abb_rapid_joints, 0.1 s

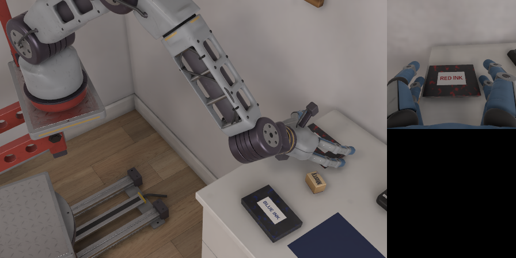R joints 63 48 88 79 58 -37, 808 -533 34, 86 14 -50, 16 -99 0, 124, tips 18 -70 146, 18 70 146, -18 67 148, -18 -68 148. Torso joints 315. Base. Camera 243 -1018 762, 31 63 -71, 90 -44 0
MoveAbsJ [63.5,47.9,87.6,78.9,57.5,-37.3], vmax, fine, tool0;
g_MoveTo 123.5;
Set_thumb [18.4,-69.7,146.4];
Set_index [18.4,69.8,146.3];
Set_middle [-18.4,67.1,147.9];
Set_ring [-18.4,-67.8,147.8];
Set_torso [314.7];
Set_base [0.0,0.0,0.0];

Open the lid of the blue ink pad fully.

MoveAbsJ [64.2,45.6,87.3,76.9,58.5,-34.5], vmax, fine, tool0;
g_MoveTo 126.1;
Set_thumb [18.4,-74.1,146.4];
Set_index [18.4,74.0,146.4];
Set_middle [-18.4,73.6,146.9];
Set_ring [-18.4,-73.5,146.8];
Set_base [-0.3,0.0,0.0];
